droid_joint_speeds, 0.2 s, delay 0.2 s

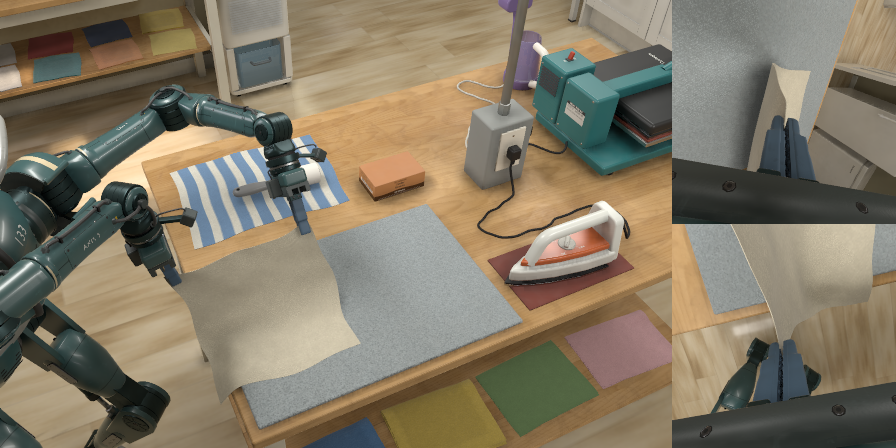R joints 125 -4 -97 85 115 -78 43, 381 134 161, 18 11 -98, 70 -71 5, 2. L joints 113 66 -101 85 116 -66 -119, 562 342 158, 46 -44 -78, 55 -55 63, 2. Torso joints 300. Camera 990 -559 1129, -27 67 -69, 94 35 -2

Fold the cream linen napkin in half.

[-0.17, -0.18, 0.01, 0.05, -0.05, 0.26, 0.26, 0.99, -0.10, 0.36, 0.00, 0.18, -0.04, -0.06, -0.21, 0.99, 0.000]
